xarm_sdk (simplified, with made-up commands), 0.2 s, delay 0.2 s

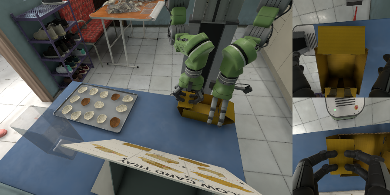R 434 -87 59, 1 0 -100, 8 100 1, 13, tips 18 -15 129, 18 14 128, -18 15 129, -18 -15 129. L 444 31 56, -1 1 -100, 100 -8 -1, 126, tips 19 101 127, 18 -101 130, -18 -101 130, -18 101 129. Base. Camera 901 -126 555, -65 -21 -73, -26 96 -5
right.set_servo_cartesian([434.3, -87.2, 58.9, 179.7, 0.8, 175.4])
right.set_gripper_position(89)
right.move_thumb(18.5, -15.3, 128.6)
right.move_index(18.4, 13.9, 128.1)
right.move_middle(-18.4, 15.1, 128.6)
right.move_ring(-18.4, -15.4, 129.0)
left.set_servo_cartesian([443.7, 31.2, 55.9, -179.5, -0.2, 85.1])
left.set_gripper_position(850)
left.move_thumb(18.6, 101.2, 127.0)
left.move_index(18.4, -100.6, 129.7)
left.move_middle(-18.4, -100.8, 129.6)
left.move_ring(-18.4, 101.4, 129.2)
base.move(0.0, 0.0, 0.0)

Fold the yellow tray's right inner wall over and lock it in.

right.set_servo_cartesian([433.8, -88.0, 54.4, 179.8, 0.7, 175.5])
right.set_gripper_position(125)
right.move_thumb(18.5, -17.6, 130.8)
right.move_index(18.4, 16.9, 130.3)
right.move_middle(-18.4, 17.1, 129.8)
right.move_ring(-18.4, -17.0, 130.1)
left.set_servo_cartesian([444.7, 31.1, 37.3, -179.9, 0.0, 85.2])
left.move_thumb(18.6, 101.4, 127.4)
left.move_index(18.4, -102.1, 128.3)
left.move_middle(-18.4, -102.3, 128.2)
left.move_ring(-18.4, 102.4, 128.2)
